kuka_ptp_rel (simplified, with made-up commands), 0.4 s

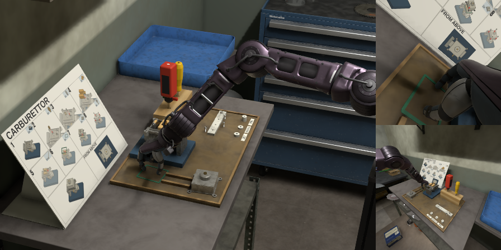R joints 48 101 -103 71 63 -30 95, 170 -725 925, 0 0 -100, -1 -100 0, 23, tips 13 13 104, 13 60 105, 5 36 58, -8 34 52, -18 33 47. Torso joints 752. Base. Camera 1495 -35 2002, -78 -34 -53, -40 91 1

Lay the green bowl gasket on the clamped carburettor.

PTP_REL {A1 0.00, A2 0.00, A3 0.03, A4 -0.04, A5 0.08, A6 0.00, A7 -0.10}
GRIP(14.4)
SET_thumb({thumb_x 0.1, thumb_y 5.2, thumb_z -0.1})
SET_index({index_x 0.2, index_y -2.4, index_z 0.0})
